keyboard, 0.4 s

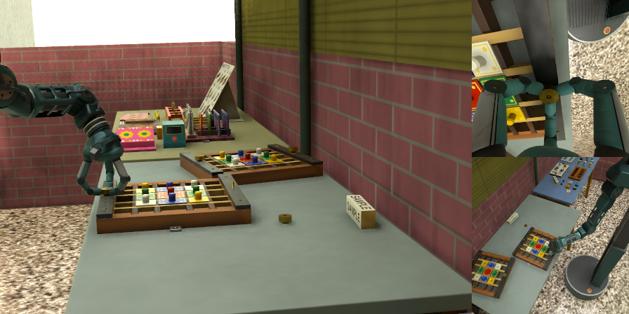R -328 392 1604, 0 100 1, -86 0 51, 23, tips 0 -21 135, 17 10 134, -17 10 134. Base. Camera 438, -1 19 98, 100 3 0

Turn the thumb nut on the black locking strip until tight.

> e44 x15
